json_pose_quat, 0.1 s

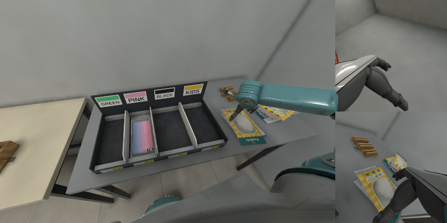R 353 -511 112, 1 -2 -100, 9 -100 2, 96, tips 15 -20 119, 21 113 120, 4 113 121. L 207 298 752, 83 -50 24, -45 -86 -24, 96, tips 15 12 123, 21 -106 124, 4 -106 125. Base. Head -20 48. Camera 131 -27 555, 63 -23 -74, -34 -94 0
{"right": {"position": [0.353, -0.511, 0.112], "rotation": [0.011, 0.999, 0.044, 0.002], "gripper": 0.096, "thumb": [0.015, -0.020, 0.119], "index": [0.021, 0.113, 0.120], "middle": [0.004, 0.113, 0.121]}, "left": {"position": [0.207, 0.298, 0.752], "rotation": [0.114, 0.567, -0.237, 0.780], "gripper": 0.096, "thumb": [0.015, 0.012, 0.123], "index": [0.021, -0.106, 0.124], "middle": [0.004, -0.106, 0.125]}, "base": [0.000, 0.000, 0.000], "head": [-0.349, 0.838]}

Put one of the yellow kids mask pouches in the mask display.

{"right": {"position": [0.341, -0.551, 0.106], "rotation": [0.015, 0.997, -0.076, -0.001], "index": [0.021, 0.112, 0.120]}, "head": [-0.347, 0.839]}
